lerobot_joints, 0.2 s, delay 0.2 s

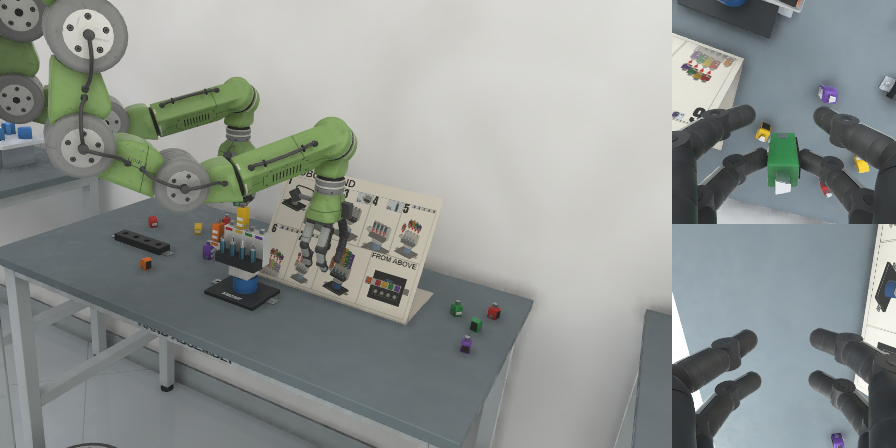R joints 12 -5 58 56 127 139 92, 514 -285 929, 0 0 -100, 92 39 0, 38, tips 19 -27 146, 18 27 147, -18 27 146, -18 -27 147. L joints -15 -6 69 44 50 -136 17, 519 87 947, 0 1 -100, -66 75 1, 42, tips 18 29 146, 18 -29 146, -18 -18 144, -18 18 144. Torso joints 774. Base. Camera -215 -1173 1442, 61 71 -35, 78 -62 9
{"right_j1.pos": 11.5, "right_j2.pos": -5.4, "right_j3.pos": 57.6, "right_j4.pos": 56.3, "right_j5.pos": 127.0, "right_j6.pos": 138.9, "right_j7.pos": 92.3, "right_grip.pos": 30, "right_thumb_x.pos": 18.8, "right_thumb_y.pos": -26.8, "right_thumb_z.pos": 146.5, "right_index_x.pos": 18.4, "right_index_y.pos": 27.1, "right_index_z.pos": 146.6, "right_middle_x.pos": -18.4, "right_middle_y.pos": 27.1, "right_middle_z.pos": 146.1, "right_ring_x.pos": -18.4, "right_ring_y.pos": -26.8, "right_ring_z.pos": 146.6, "left_j1.pos": -14.6, "left_j2.pos": -6.3, "left_j3.pos": 68.6, "left_j4.pos": 44.5, "left_j5.pos": 50.0, "left_j6.pos": -135.5, "left_j7.pos": 16.7, "left_grip.pos": 33, "left_thumb_x.pos": 18.4, "left_thumb_y.pos": 28.9, "left_thumb_z.pos": 146.4, "left_index_x.pos": 18.4, "left_index_y.pos": -29.1, "left_index_z.pos": 146.3, "left_middle_x.pos": -18.4, "left_middle_y.pos": -18.2, "left_middle_z.pos": 144.5, "left_ring_x.pos": -18.4, "left_ring_y.pos": 17.7, "left_ring_z.pos": 144.3, "t1.pos": 773.9, "forward.pos": 0.0, "left.pos": 0.0, "turn_left.pos": 0.0}

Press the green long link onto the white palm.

{"right_j1.pos": 11.5, "right_j2.pos": -5.4, "right_j3.pos": 57.6, "right_j4.pos": 56.4, "right_j5.pos": 127.1, "right_j6.pos": 138.9, "right_j7.pos": 92.3, "right_grip.pos": 30, "right_thumb_x.pos": 18.8, "right_thumb_y.pos": -26.8, "right_thumb_z.pos": 146.5, "right_index_x.pos": 18.4, "right_index_y.pos": 27.0, "right_index_z.pos": 146.6, "right_middle_x.pos": -18.4, "right_middle_y.pos": 27.2, "right_middle_z.pos": 146.1, "right_ring_x.pos": -18.4, "right_ring_y.pos": -26.9, "right_ring_z.pos": 146.6, "left_j1.pos": -22.2, "left_j2.pos": -5.7, "left_j3.pos": 71.1, "left_j4.pos": 46.5, "left_j5.pos": 57.6, "left_j6.pos": -146.2, "left_j7.pos": -12.1, "left_grip.pos": 34, "left_thumb_x.pos": 18.4, "left_thumb_y.pos": 29.1, "left_thumb_z.pos": 146.5, "left_index_x.pos": 18.4, "left_index_y.pos": -29.4, "left_index_z.pos": 146.3, "left_middle_x.pos": -18.4, "left_middle_y.pos": 1.3, "left_middle_z.pos": 136.2, "left_ring_x.pos": -18.4, "left_ring_y.pos": -1.4, "left_ring_z.pos": 136.0, "t1.pos": 773.9, "forward.pos": 0.1, "left.pos": 0.1, "turn_left.pos": 0.0}
